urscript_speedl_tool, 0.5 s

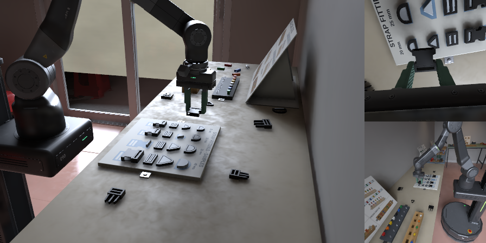R 41 390 965, 1 100 0, -93 1 36, 40. Base. Camera 457, 0 41 91, 100 0 0

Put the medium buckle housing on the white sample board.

speedl(in_tool([0.239, 0.101, 0.005, -0.01, 0.01, 1.97]), a=5)
rq_move(189)
set_base([0.000, 0.000, 0.000])
